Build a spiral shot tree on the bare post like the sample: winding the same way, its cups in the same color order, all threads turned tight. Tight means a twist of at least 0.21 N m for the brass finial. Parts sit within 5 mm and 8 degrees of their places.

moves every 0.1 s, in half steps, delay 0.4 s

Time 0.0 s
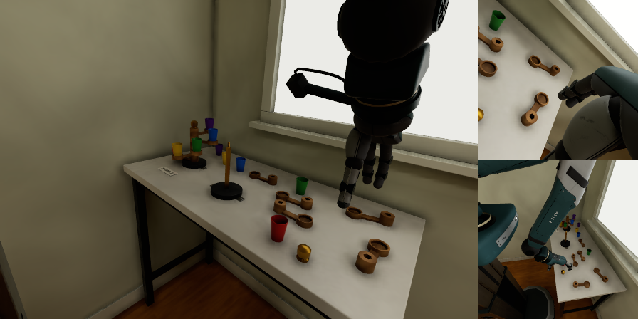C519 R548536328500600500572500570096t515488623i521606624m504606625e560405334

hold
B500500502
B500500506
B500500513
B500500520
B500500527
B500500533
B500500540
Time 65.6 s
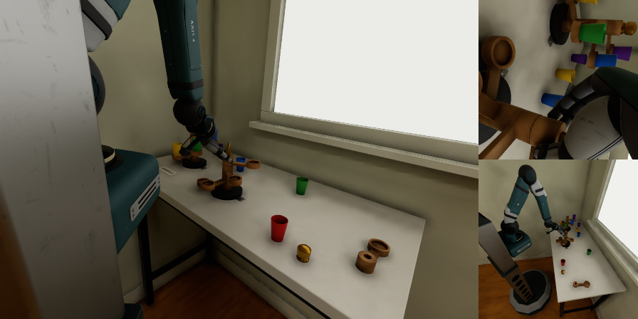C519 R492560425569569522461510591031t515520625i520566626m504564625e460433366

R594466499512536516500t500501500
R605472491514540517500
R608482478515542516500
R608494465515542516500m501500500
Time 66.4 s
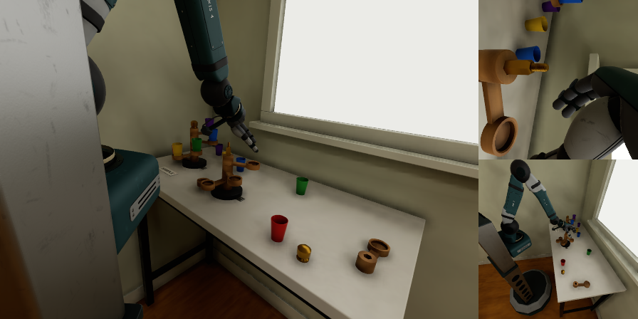C519 R515547423563577508491496600063t515508624i521586625m503586625e463428355

R598522440519540511500
R597524438519538511500
R597524438519538508500
R597522438519536508500
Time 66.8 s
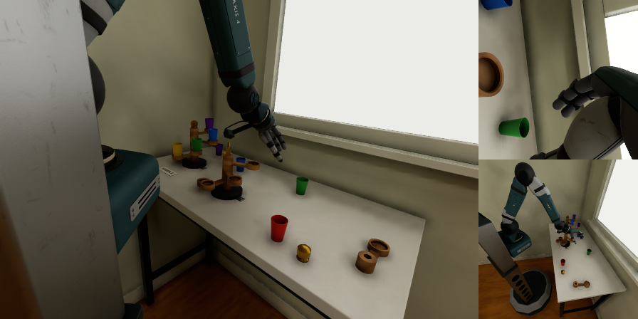C519 R536550414556583500522485596063t515508624i521586625m504586625e473431354

R597522438519536508500
R595522437521536507500
R591526435522534505500
R589528432522534505500
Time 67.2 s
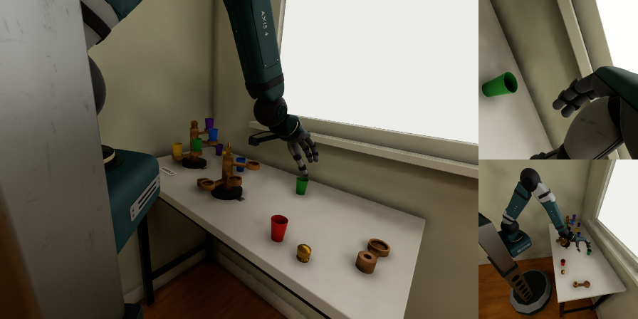C519 R556555402548588497550476583063t515508624i521586625m504586625e484437353

R581532425522534505500
R572538420524534504500
R561544416522534503500
R551546413521532501500
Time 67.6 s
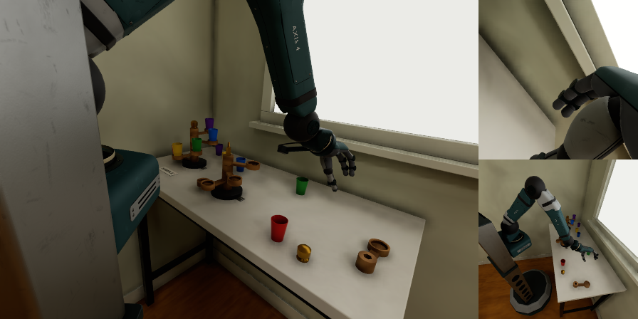C519 R575559390542591499571468563063t515508624i521586625m504586625e495444349

R539542423518526501500
R527532440514520502500
R514518466
R503506485502504499500
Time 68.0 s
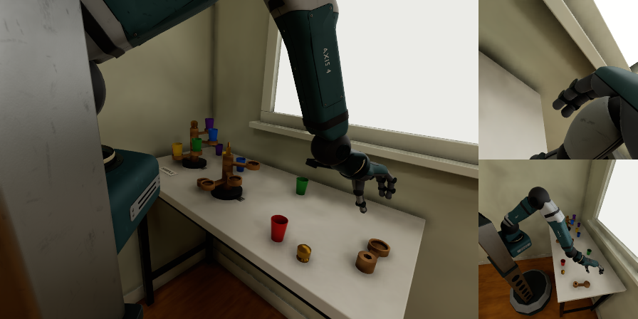C519 R591567374538592505585463538063t515508624i521586625m504586625e506453344

hold
R499500498500500500500
R500502500
R502518499
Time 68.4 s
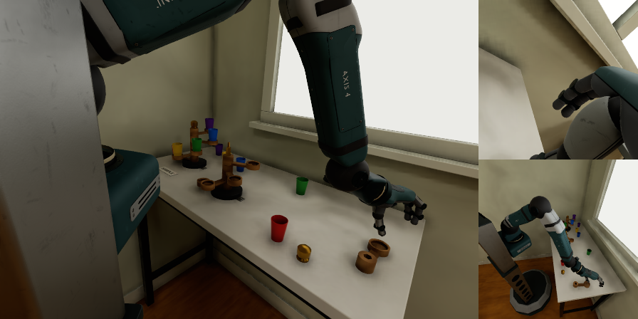C519 R597574362538592509590461521063t515508624i521586625m504586625e512459339

R503532495
R507532489500502500500
R512522483500504500500
R516512472500506500500
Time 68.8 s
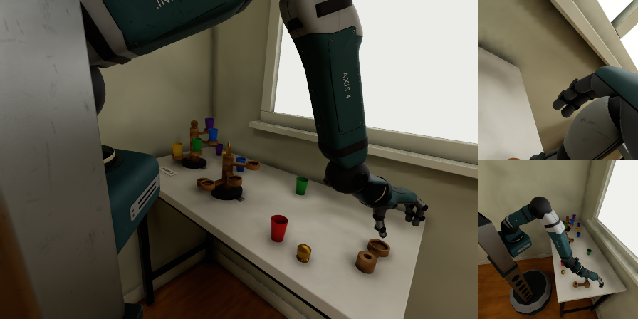C519 R597574362538592509590461521063t515508624i521586625m504586625e512459339

R520504464500508500500
R516502456500508500500
R513500452500508500500
R507500448500510500500
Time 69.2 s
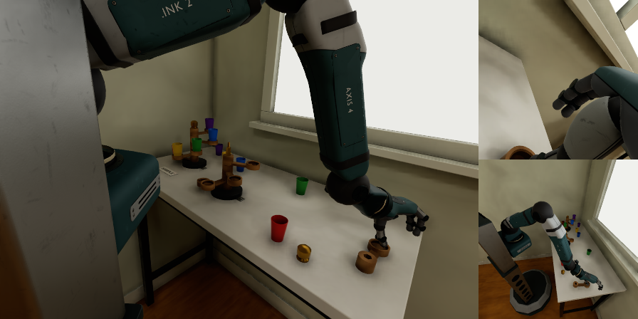C519 R599580360538592508590461519063t515508624i521586625m504586625e515464338

R503498449500508500500
R499500457500508500500
R498500468500506500500
R498498484
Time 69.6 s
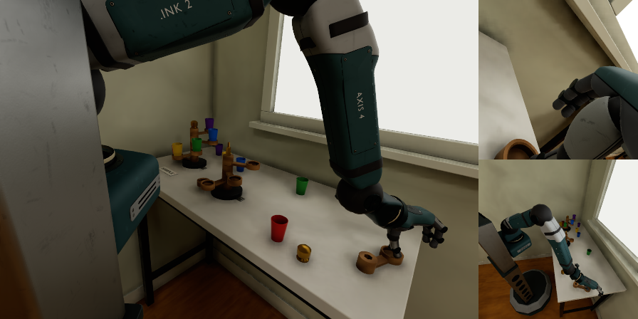C519 R602581351539592506591461514063t515508624i521586625m504586625e516465334

R500492500
R494480505500500503500
R484470505502500506500
R463472504505504516500
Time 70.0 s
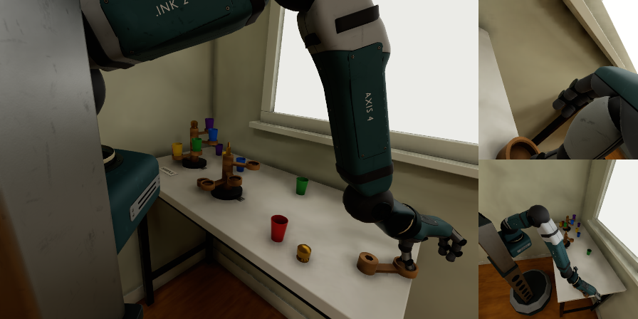C519 R603581342539592504592461509063t515508624i521586625m504586625e517465330

R445480505509506524500
R441488506510508525500
R442494508508508527500
R439500507510508528500
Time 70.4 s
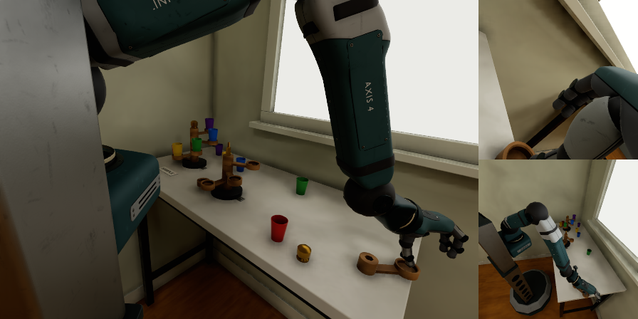C519 R601577343537593504592463508063t515508624i521586625m504586625e514461330

R437504507508508529500
R441506506507508525500
R453508505505508522500
R474506503503504513500
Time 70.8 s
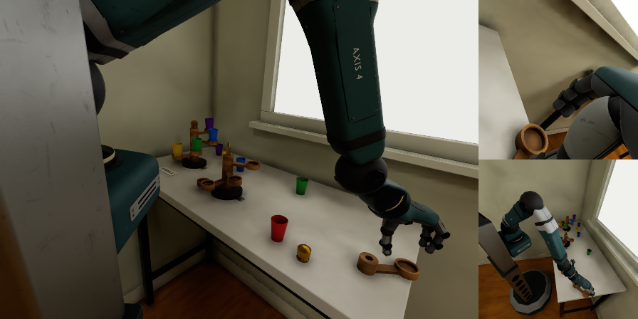C519 R588575344520597509598479502063t515508624i521586625m504586625e508452330

R491502502
hold
hold
R499514498t500505500i500495500m500495500
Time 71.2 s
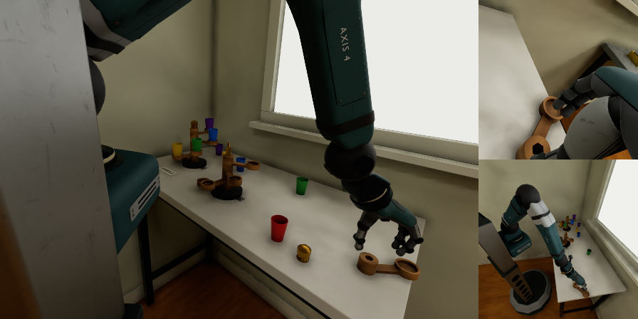C519 R576576345503599513600498495063t515508624i521586625m504586625e504447331

R498530497
R498538497t500505500i500495500m500495500
R499534498500502500500t500504500i500495500m500495500
R499526498t500504500i500495500m500495500
